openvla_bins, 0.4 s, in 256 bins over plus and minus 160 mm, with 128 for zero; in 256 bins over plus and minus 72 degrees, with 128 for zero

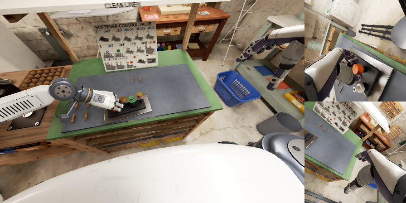R 294 -88 288, 0 55 84, -19 -82 54, 96, tips 15 -12 123, 21 106 124, 4 106 125, -13 107 122, -28 104 102. L -199 30 531, 6 23 97, -98 -15 10, 38, tips 15 -20 124, 24 -73 125, 6 -73 125, -10 -40 66, -21 -39 59. Base. Head -11 57. Camera 1389, 0 -55 -84

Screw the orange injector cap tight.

128 128 128 128 128 128 255 128 128 128 128 128 128 128 128 128 128 128 128 128 128 128 128 128 128 128 128 128 74 128 124 128 128 133 128 128 133 128 128 128 128 128 128 128 128 128 128 128 128
